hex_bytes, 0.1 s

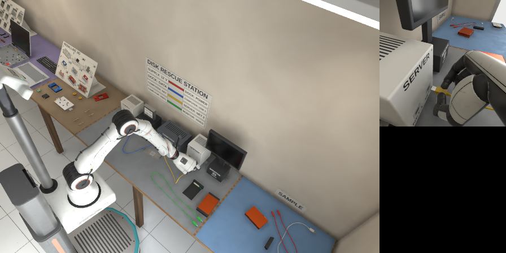R 186 1519 1051, 32 87 37, 79 -2 -62, 1, tips 26 50 154, 26 81 156, 9 65 88, -14 62 78, -32 60 71. Base. Camera 1550, 8 73 68, 99 -11 0

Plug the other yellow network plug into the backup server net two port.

80E804814800800800FF2800800800800800800800800800800800800800800800800800800
